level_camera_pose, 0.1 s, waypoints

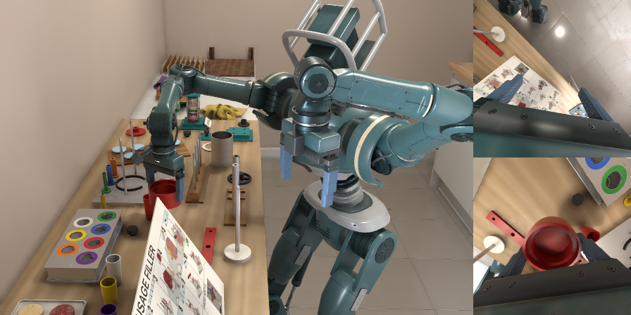R -197 680 1183, 0 100 0, -84 0 54, 93. L 133 437 788, 0 100 0, 53 0 -85, 110. Base. Camera 826, 0 43 90, 100 -1 0
R451670546500600500416500554093 L533609447500600500553500415110 B500500500

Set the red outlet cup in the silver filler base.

R448660558501600500437500577083
